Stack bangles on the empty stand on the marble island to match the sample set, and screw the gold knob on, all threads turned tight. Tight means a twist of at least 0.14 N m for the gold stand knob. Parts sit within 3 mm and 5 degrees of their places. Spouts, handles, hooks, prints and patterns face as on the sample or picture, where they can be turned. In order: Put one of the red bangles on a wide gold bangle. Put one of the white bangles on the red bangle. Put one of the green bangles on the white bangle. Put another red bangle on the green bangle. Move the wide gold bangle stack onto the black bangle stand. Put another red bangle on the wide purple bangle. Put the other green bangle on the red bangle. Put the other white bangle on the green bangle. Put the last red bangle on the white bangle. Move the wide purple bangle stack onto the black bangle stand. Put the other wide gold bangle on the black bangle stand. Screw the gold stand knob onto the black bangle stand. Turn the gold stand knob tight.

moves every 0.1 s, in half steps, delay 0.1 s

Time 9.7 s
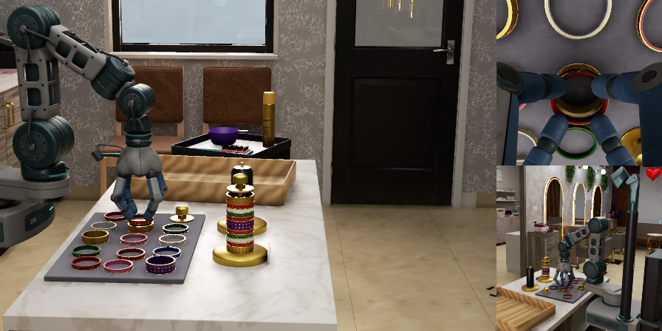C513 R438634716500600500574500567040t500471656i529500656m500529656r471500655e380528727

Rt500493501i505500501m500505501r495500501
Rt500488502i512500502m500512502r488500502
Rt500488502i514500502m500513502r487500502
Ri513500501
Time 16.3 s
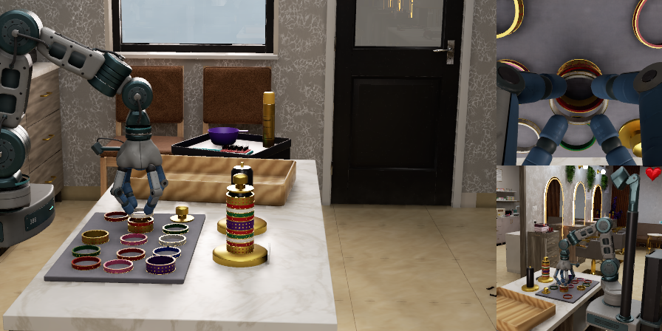C513 R438629716500600500574500567040t500471655i529500655m500529655r470500655e375529708

R497512503
R499514501
R500512500i492500497
R500508500t500501500i497500499m500496499r503500499
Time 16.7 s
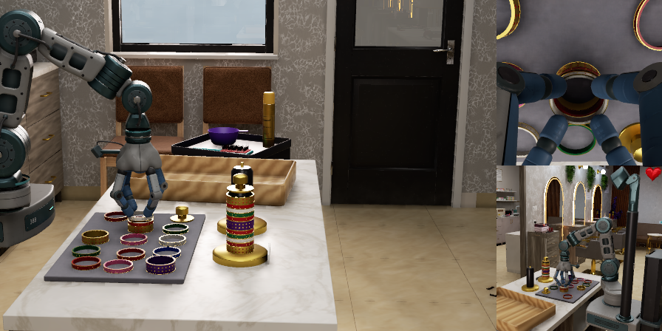C513 R438631716500600500574500567040t500471655i529500655m500529655r470500655e376529708

Rt500493501i506500501m500506501r495500501
Rt500488502i512500502m500512502r489500502
Rt500487502i514500502m500514502r487500502
Rm500511501r488500502
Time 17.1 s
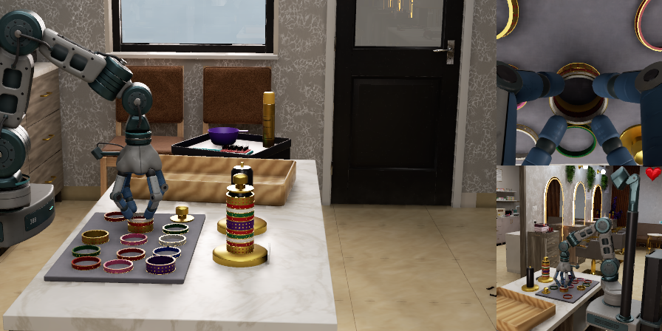C513 R438632716500600500574500567055t500462657i536500657m500536657r464500656e377529708

Ri504500501m500504501r495500501
R500500500t500499500i501500500m500501500r499500500
Rt500501500
Rt500501500
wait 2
R501486499
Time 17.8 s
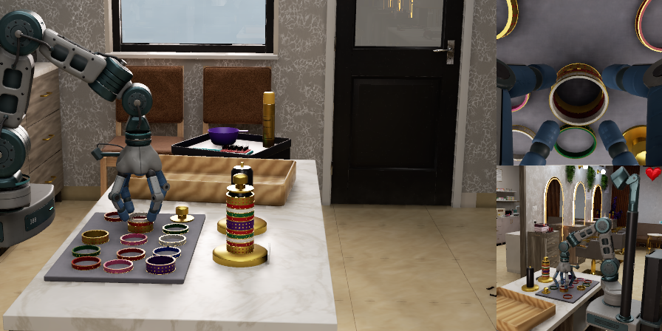C513 R438632716500600500574500567065t500458657i542500657m500542657r457500657e377529708

R507472499
R530476497
R555490495
R577510491
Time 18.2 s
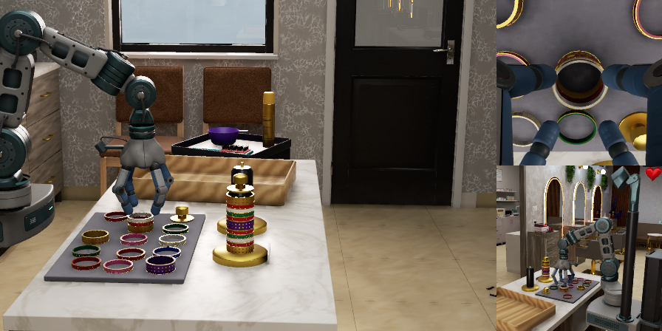C513 R444628715500600500574500567065t500458657i542500657m500542657r457500657e380530708

R582520488
R565520491
R544516494
R521508496499500499500
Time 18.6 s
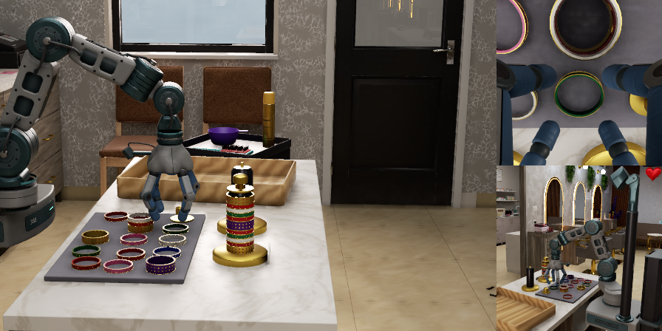C513 R457632714499600501574500567065t500458657i542500657m500542657r457500657e392533710

hold
hold
hold
R500516500
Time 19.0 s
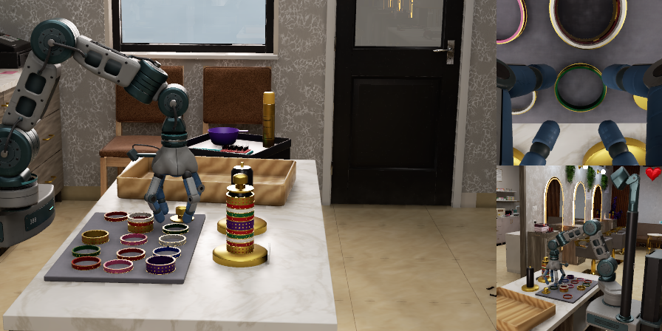C513 R458632713500600500574500567065t500458657i542500657m500542657r457500657e394534710

R500530503
R500534503
R499526501
R500514500
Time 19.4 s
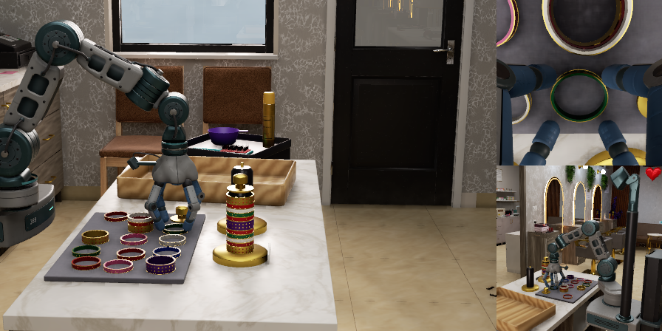C513 R458639714500600500574500567065t500458657i542500657m500542657r457500657e397535710

hold
R500500500
Rt500505500i495500500m500495500r505500500
hold
Rt500505500
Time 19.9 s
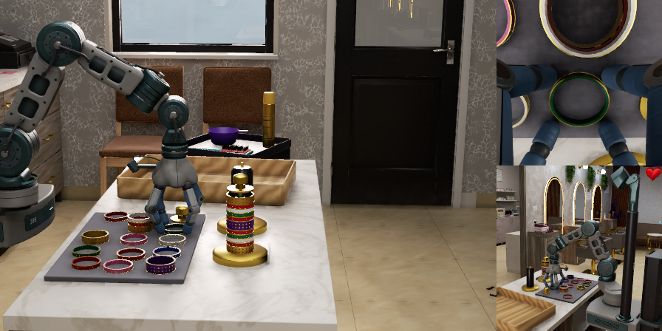C513 R458639714500600500574500567063t500459657i541500657m500541657r458500657e397535710

Rt500505500i496500500m500495500r505500500
Rt500501500i496500500
Rt500501500i499500500m500499500r501500500
Rt500504498i494500498m500494498r505500498
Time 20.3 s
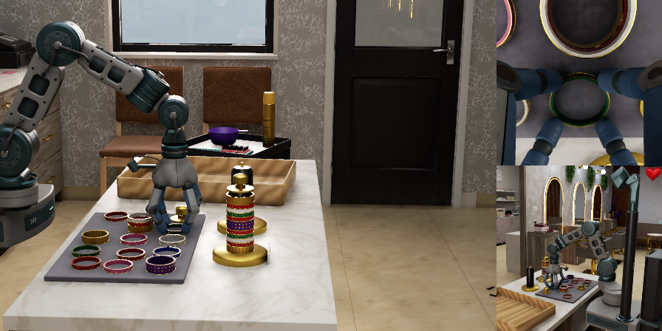C513 R458639714500600500574500567054t500464658i537500657m500537658r463500658e397535710

Rt500506498i493500498m500492498r507500498
Rr507500498
Rm500494498
Rt500503500i495500499m500494499r505500499
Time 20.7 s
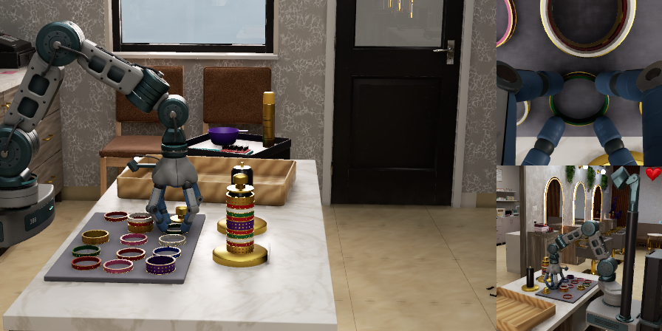C513 R458638714500600500574500567045t500468656i532500656m500533656r468500656e397535710

Rt500504499i494500498m500494498r505500498
Rt500505499i493500498m500494498r506500498
R500504500t500505499i494500498m500493498r507500498
R500490500i492500498m500492498r508500498
R497472500t500505498i491500497m500491497r509500497
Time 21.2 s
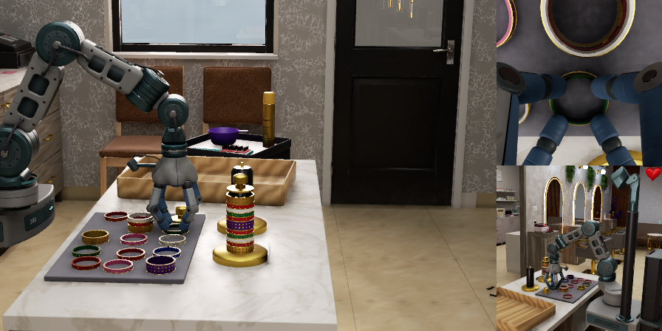C513 R458638714500600500574500567039t500471656i529500655m500529655r470500655e397535710

R487448501t500506497i490500496m500490496r510500496
R472436502t500506498
R450442506
R436458508
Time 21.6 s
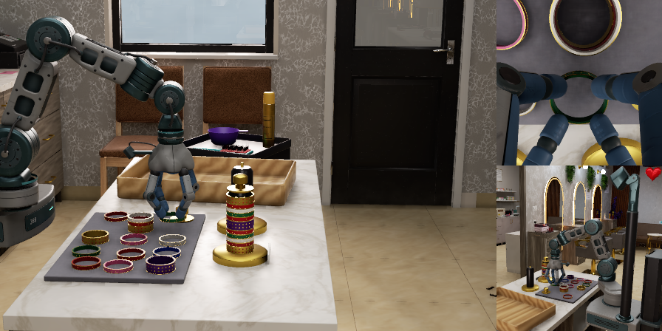C513 R454627714501600500574500567039t500471656i529500656m500529656r471500656e387531710

R428480508
R430500508
R450516506
R474522502
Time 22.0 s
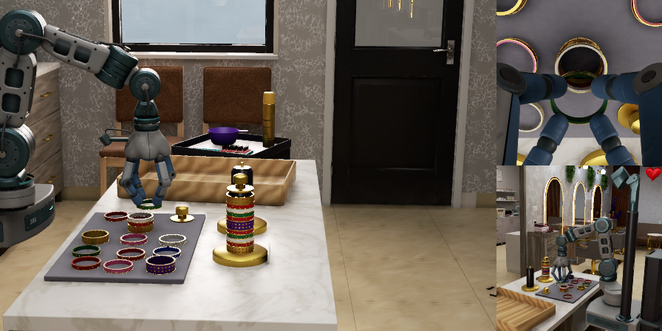C513 R441624715501600500574500567039t500471656i529500656m500529656r471500656e376528708

R490514501
hold
R500500500
hold
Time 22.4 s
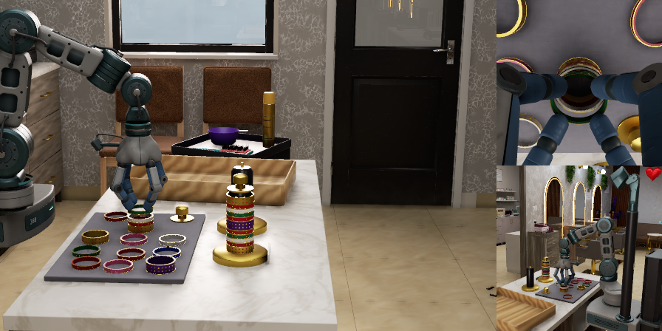C513 R437627716500600500574500567039t500471656i529500656m500529656r471500656e374528708

R500502500
R501506501
R501512501
R501516501
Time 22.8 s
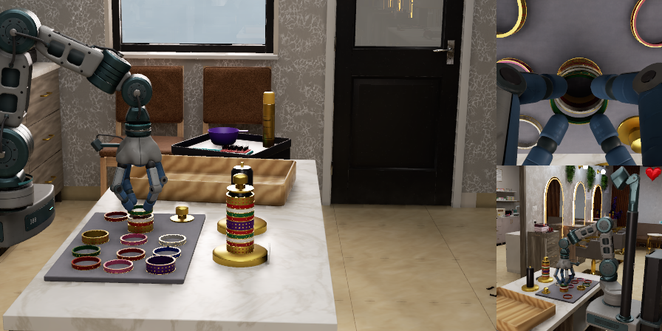C513 R438627716500600500574500567039t500471656i529500656m500529656r471500656e374528708

R500512500
R500506500t500502499i496500498m500496498r505500498
R500504500t500493501i506500501m500506501r495500501
Rt500487502i513500502m500512502r488500502
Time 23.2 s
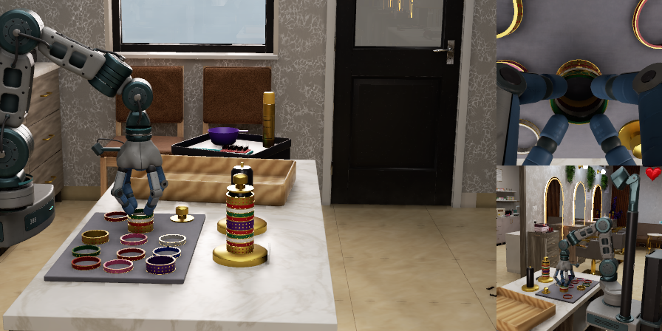C513 R438630716500600500574500567039t500471656i529500656m500529656r471500656e376528708

Rt500486502i514500502m500514502r486500502
Ri511500502m500512502r487500502
Rt500497500i504500501m500505501r494500501
Ri501500500m500501500r499500500
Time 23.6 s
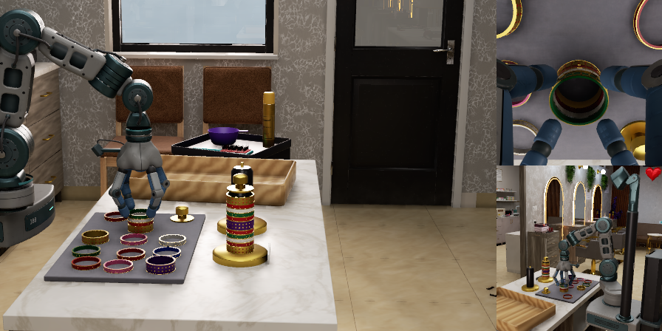C513 R438630716500600500574500567064t500458658i541500657m500541657r459500657e376529708

Rt500501500
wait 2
R499484501500496500500
R496468504500490500500
R487466518500488500500
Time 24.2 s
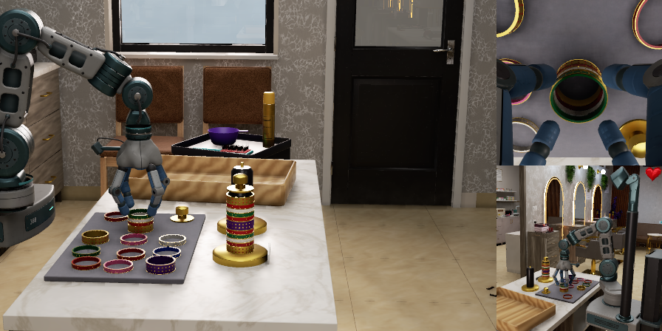C513 R438628716500600500573500568065t500458658i542500657m500542658r457500658e375528708

R474478533500490500500
R457500554500490500500
R444518572500490500500
R444530575500490500500
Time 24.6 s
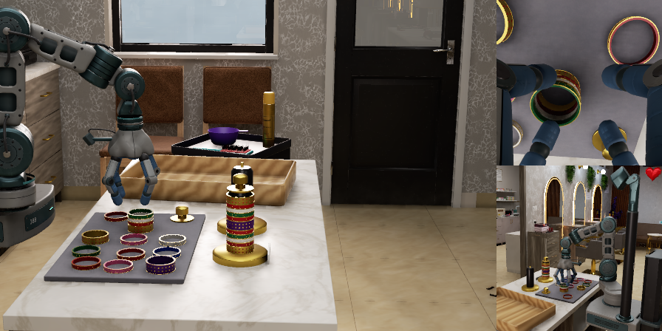C513 R431625725501600500567500574065t500458658i542500657m500542658r457500658e369528708

R448534565501490501500
R460530548
R475520532501496501500
R490510515
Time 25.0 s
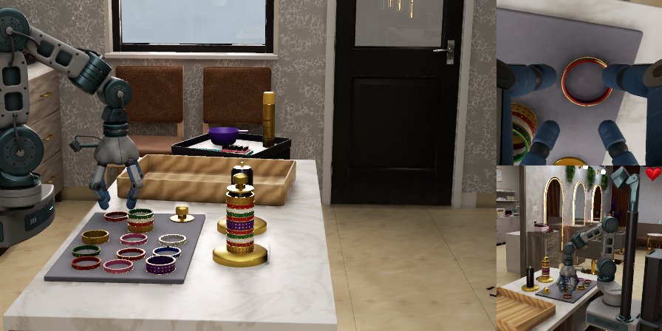C513 R421632738500600500563500578065t500458658i542500657m500542658r457500658e367528709

R496502504
hold
hold
R501516501
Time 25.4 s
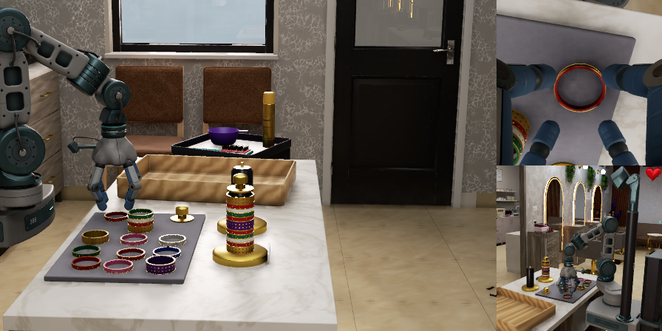C513 R420632738500600500563500578065t500458658i542500657m500542658r457500658e367528709

R501530501
R500534500
R499526499
R499514499e510506499
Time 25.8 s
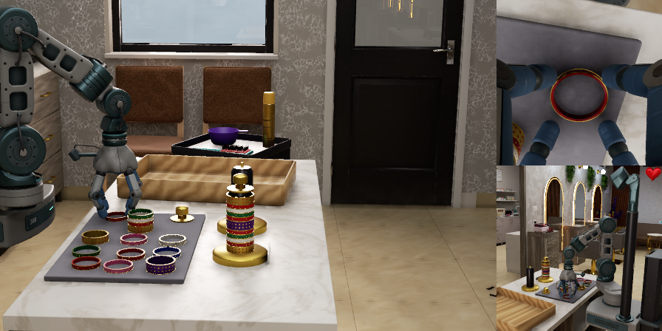C513 R420638739500600500562500578065t500458658i542500657m500542658r457500658e370528711

hold
hold
R501500501t500505500i495500500m500495500r505500500
hold
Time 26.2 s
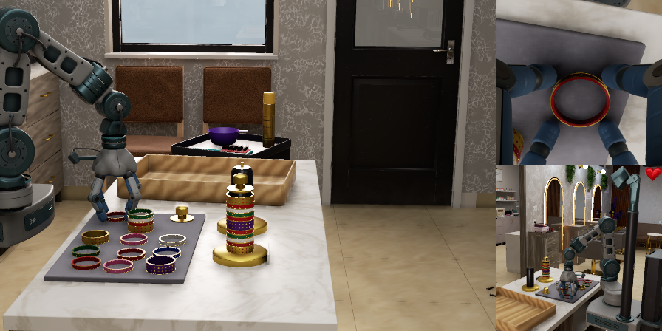C513 R420639738500600500563500578065t500458658i542500657m500542658r457500658e372528711

Rt500505500i495500500m500495500r505500500
Rt500505500i495500500m500495500r505500500
Rt500503500i495500500m500498500r505500500
Rt500501500i499500500r501500500
Rt500505498i493500498m500492498r507500498
Rt500509496i487500495m500486495r513500495
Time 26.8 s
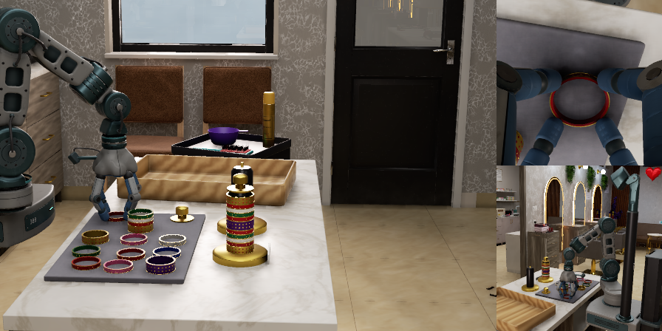C513 R420639738500600500563500578054t500464658i537500658m500537658r463500658e371528711

Rt500510496i485500494m500484494r515500494
Rt500504499i493500498m500492498r506500498
Rt500501501i498500500m500497500r502500500
Ri496500499m500496499r504500499
Rt500502500i495500499m500495499r505500499
R500504500t500503499i494500498m500494498r506500498
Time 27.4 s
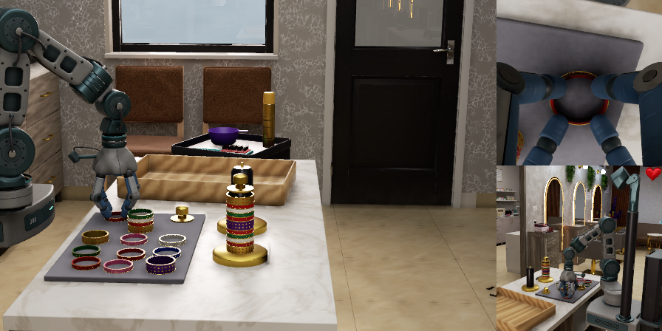C513 R420638739500600500562500578039t500471656i529500655m500529655r471500655e371528711

R501488499t500504499i492500498m500492498r507500498
R504470496i491500497m500491497r509500497
R512450483t500505498m500491496
R524442467
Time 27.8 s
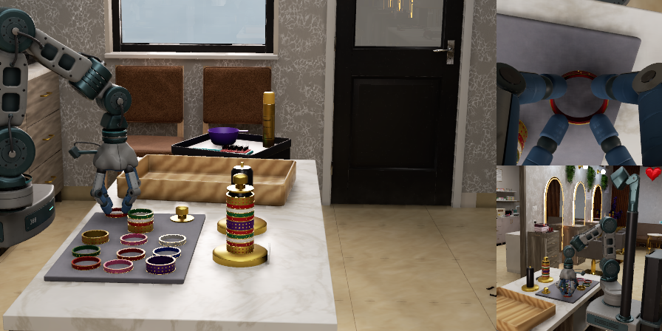C513 R421634738500600500562500578039t500471656i529500656m500529656r471500656e369528710

R543450446
R556464431
R557482427
R552494432
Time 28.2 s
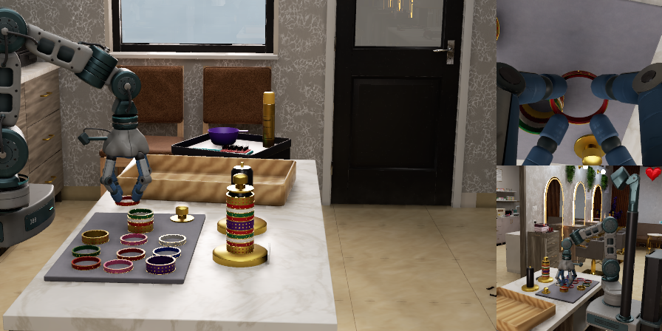C513 R432624724500600501563500578039t500471656i529500656m500529656r471500656e369528707

R540500449
R528502465
R513502485
R504502496
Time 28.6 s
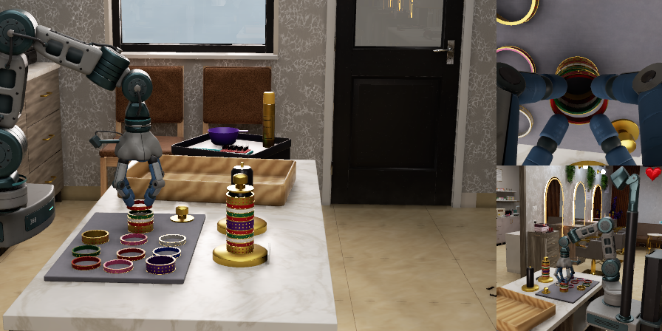C513 R438625716500600501562500578039t500471656i529500656m500529656r471500656e373529707

hold
hold
R499506501
R500512503
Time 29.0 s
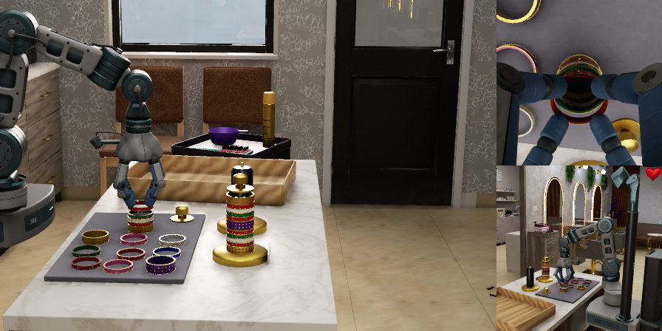C513 R438625716500600500562500578039t500471656i529500656m500529656r471500656e373529707

R501514501
R500512500
Rt500500499i497500498m500497498r503500498
R500504500t500492501i507500501m500507501r493500501
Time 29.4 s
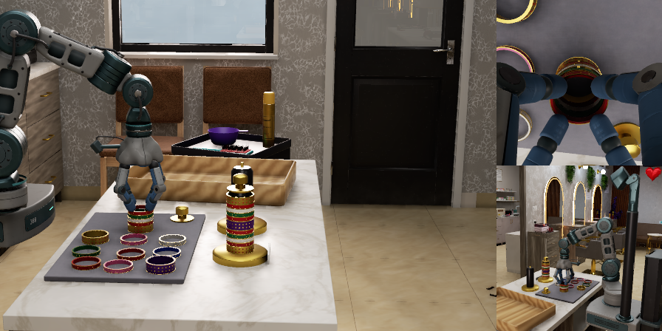C513 R438627716500600500562500578039t500471655i529500656m500529655r471500656e374529707

Rt500486502i514500502m500514502r486500502
R500502500t500485502i516500502m500515502r484500502
Ri515500501
Rt500497501i506500501r495500501
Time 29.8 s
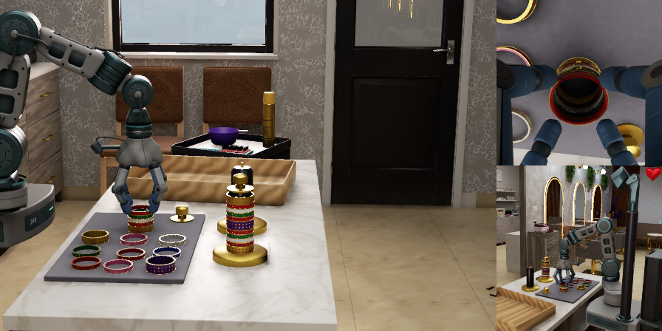C513 R438628716500600500563500578067t500456657i543500657m500542657r457500657e375529707

Ri501500500
Rt500501500
Rr501500500
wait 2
R500514500
R499530499
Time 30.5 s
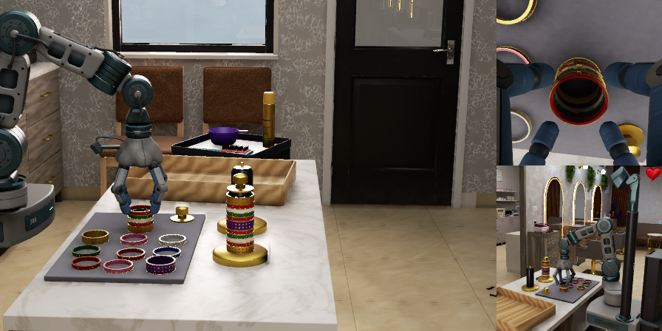C513 R438628716500600500563500578068t500456657i545500657m500544657r456500658e375529707

R499542499
R501544499
R500538500
R501526501
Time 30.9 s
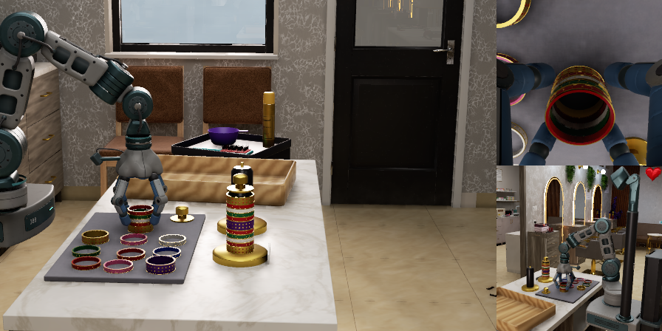C513 R438636716500600500563500578068t500456657i545500657m500544657r456500658e379530708

R500514500
hold
hold
Rt500505500i495500500m500496500r506500500
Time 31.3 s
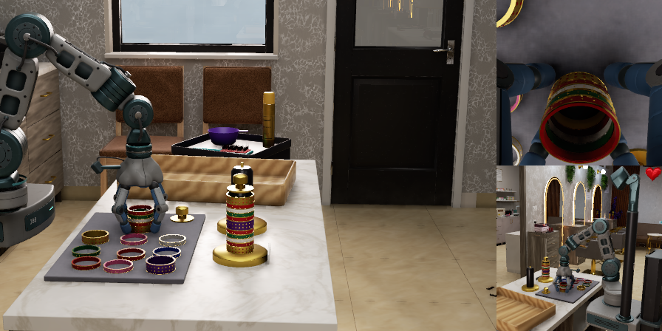C513 R438639716500600500563500578068t500456657i545500657m500544657r456500658e381531708

hold
Rt500505500m500496500r506500500
Rt500505500i495500500m500496500r506500500
Rt500505500m500496500r506500500
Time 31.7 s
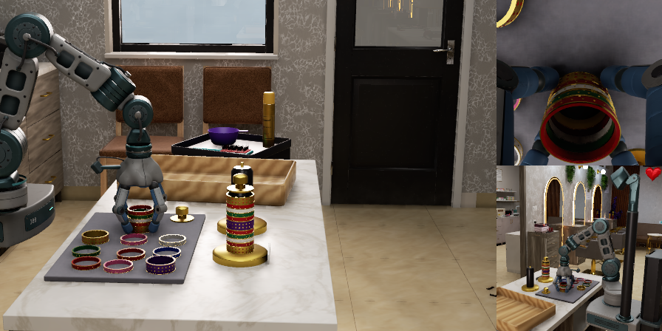C513 R438639716500600500563500578058t500462658i539500657m500539657r463500658e381531708

Rt500499500i496500500m500496500r502500500
Rt500502500i498500500m500499500r503500499
Rt500505498i493500498m500495498r508500497
Rt500509497i489500496m500490497r513500495
Rt500509497i487500496m500488496r514500495
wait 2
R503482500m500489497
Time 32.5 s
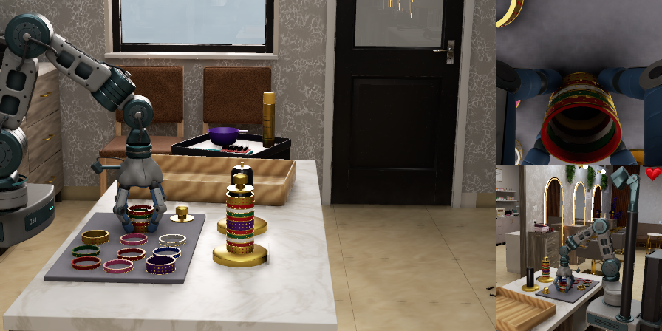C513 R438640716500600500563500578054t500464657i538500657m500537657r465500657e381531708

R510464502
R528442507
R549428511
R568424513
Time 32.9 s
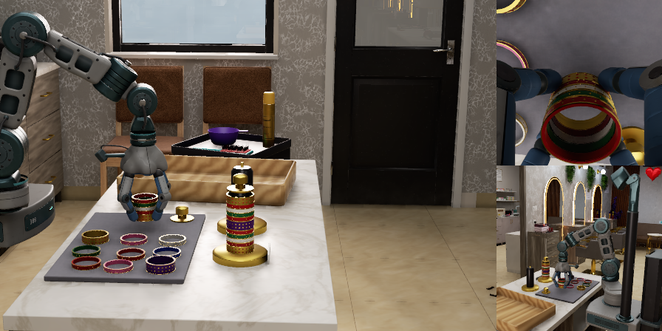C513 R442631717500600500563500578054t500464657i538500657m500537657r465500657e379530708

R576426514
R579430514
R582432517
R584436517
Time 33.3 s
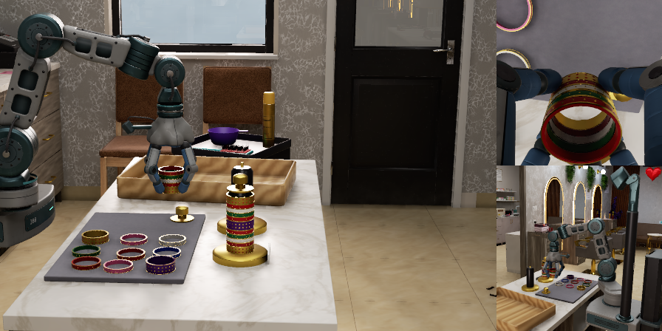C513 R460613720500600500563500578054t500464657i538500657m500537657r465500657e390532712

R586440518e572524518
R587442517
R590446517
R593454520
